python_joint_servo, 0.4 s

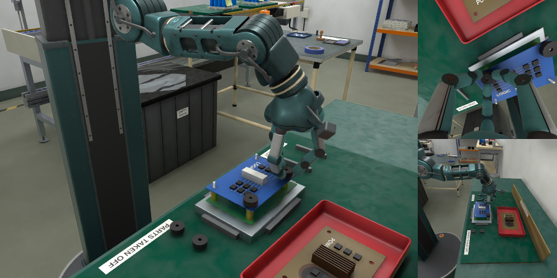R joints -21 11 84 19 -59 150, 465 181 85, -1 0 -100, -69 -72 1, 21, tips 0 -19 152, 16 9 151, -16 9 151. Torso joints 825. Base. Camera 849 -243 428, -75 49 -46, 55 84 0
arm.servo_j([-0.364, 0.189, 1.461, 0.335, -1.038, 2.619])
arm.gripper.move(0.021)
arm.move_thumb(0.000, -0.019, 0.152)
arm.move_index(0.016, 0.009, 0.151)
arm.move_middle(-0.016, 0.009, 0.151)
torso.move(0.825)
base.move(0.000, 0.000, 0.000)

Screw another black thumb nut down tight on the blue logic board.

arm.servo_j([-0.339, 0.199, 1.445, 0.449, -1.096, 2.404])
arm.gripper.move(0.030)
arm.move_thumb(0.000, -0.025, 0.152)
arm.move_index(0.021, 0.012, 0.152)
arm.move_middle(-0.021, 0.012, 0.151)
